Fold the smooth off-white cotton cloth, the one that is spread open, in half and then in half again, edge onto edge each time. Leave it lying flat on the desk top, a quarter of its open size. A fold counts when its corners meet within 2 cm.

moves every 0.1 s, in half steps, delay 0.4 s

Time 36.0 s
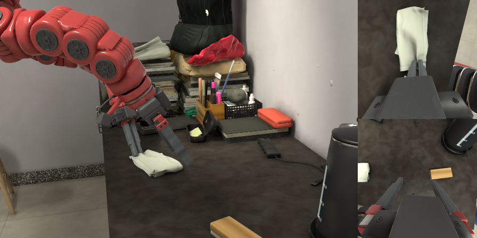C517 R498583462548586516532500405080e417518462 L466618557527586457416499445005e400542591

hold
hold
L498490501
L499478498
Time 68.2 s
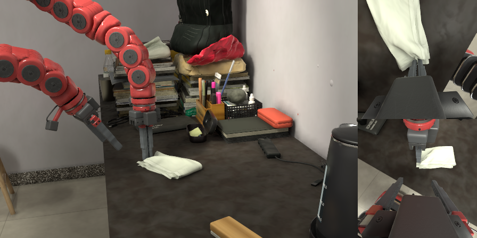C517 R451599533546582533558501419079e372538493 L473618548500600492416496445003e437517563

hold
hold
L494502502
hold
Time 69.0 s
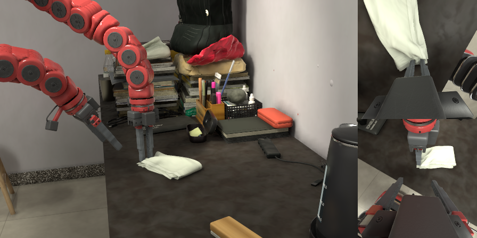C517 R451599533546582533558501419079e372538493 L472618547501600492416496445015e436516561

L494484502492500496500
L496476501488500489525e490464482
L502464499482498483500e493448485
L506460500478498477520e492448494
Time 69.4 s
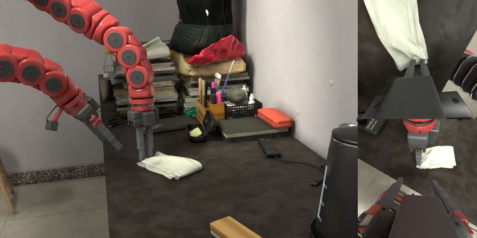C517 R451599533546582533558500419079e372538493 L472618547500600492416496445015e436516561

L509462501477498480500
L509472503481500481500
L509478501485500486500
L508484500491500490500
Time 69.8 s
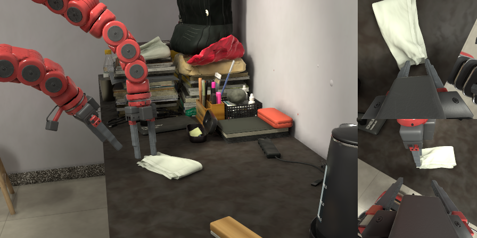C517 R451599533546582534558501419079e372538493 L472614547507598483416497445047e435510558

hold
hold
L498498501
hold
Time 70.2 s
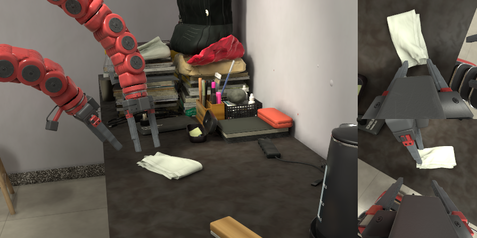C517 R451599533546582533558501419079e372538493 L474610547517595473417499445051e433505560

hold
L496500501500500500496
L494502500503500503485
L489510499509500508500
L487514500514500512483
L487520500519500515500
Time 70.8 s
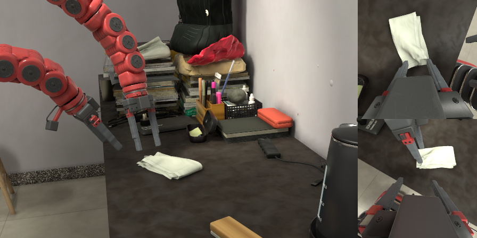C517 R451599533546582533558501419079e372538493 L475609547518594471417500445051e433504560

L492524500522500516500
L496524499519500515500
L494524502514500510500
L494518502508500506500
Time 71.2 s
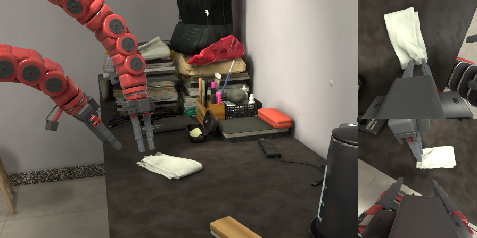C517 R451599533546582533558501419079e372538493 L473611547513596477417498445020e434505559

L494514502
hold
hold
hold
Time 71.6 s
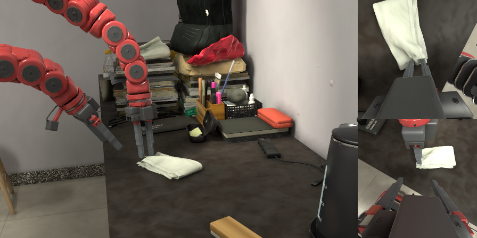C517 R451599533546582533558501419079e372538493 L473615546506599487417498445020e435510557

hold
L496502501495500504500
L496506501494500508500
L497506503494500508500
hold
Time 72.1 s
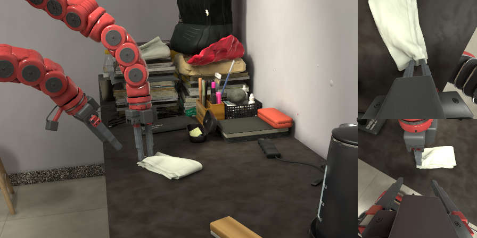C517 R451599533546582533558501419079e372538493 L472617547505599488417498445020e434513559

L497500499
L498500501498500501494
L500498500
L503498501498500501490
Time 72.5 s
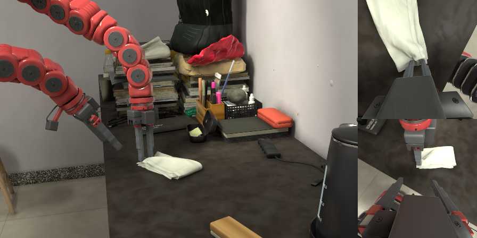C517 R451599533546582533558500419079e372538493 L472618547501599486417493445020e434517563

L503498503
L503498503500500500495
L504498505500500500495
L504498505
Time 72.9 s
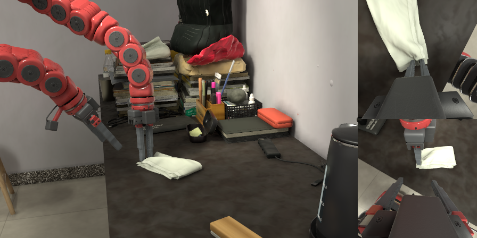C517 R451599533546582533558501419079e372538493 L472618547501599486417492445010e435517564

L504498505
hold
L501498502499500498490
hold
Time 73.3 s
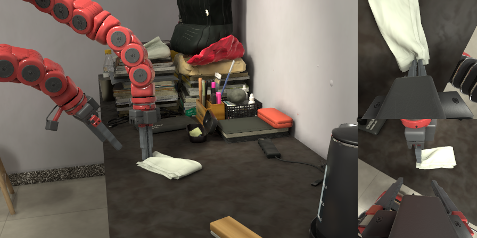C517 R451599533546582533558500419079e372538493 L473618547500599485417492445004e436517565

hold
hold
L498494501
L496492499
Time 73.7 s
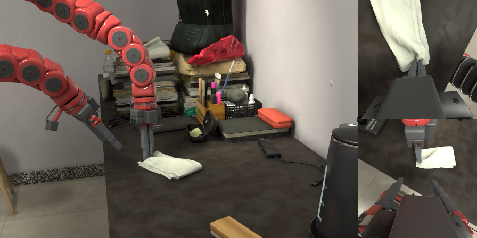C517 R451599533546582533558501419079e372538493 L474618548500599485417492445003e437517565

L487490498501498497500
L483484493500498494500e454510493
L475482487501500491500
L478482482500502487500
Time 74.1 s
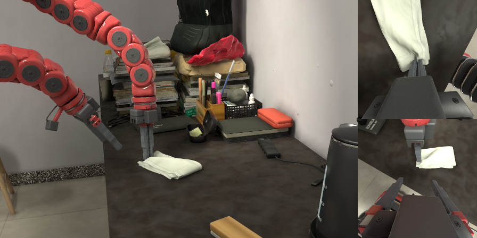C517 R451599533546582533558501419079e372538493 L474618548501599485417492445003e436517566

L476494482501502489500
L476506484500500492500
L484510488500500494500
L490510495
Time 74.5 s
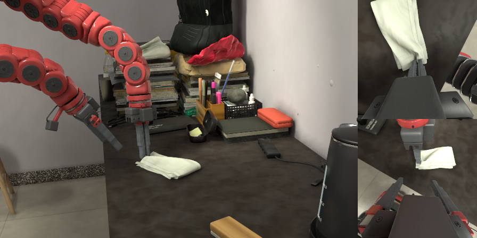C517 R451599533546582534558501419079e372538493 L471616547504599486417495444003e429519565

L496506499
L498502501499500498500
hold
hold
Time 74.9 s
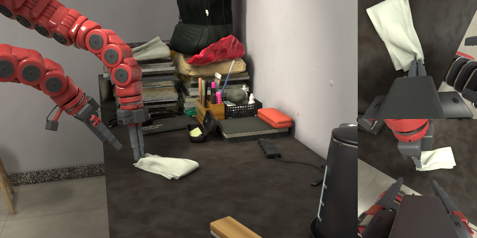C517 R451599533546582533558501419079e372538493 L468617544509599486417500445003e422523568

L498498501
hold
L497494499
L499488498
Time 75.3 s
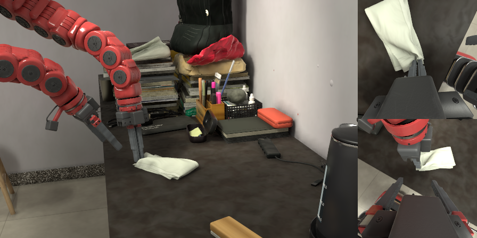C517 R451599533546582533558501419079e372538493 L467617544510598486417500445003e421524569

L499480496
L496474493
L487480485
L482492483
L481510485e493502483
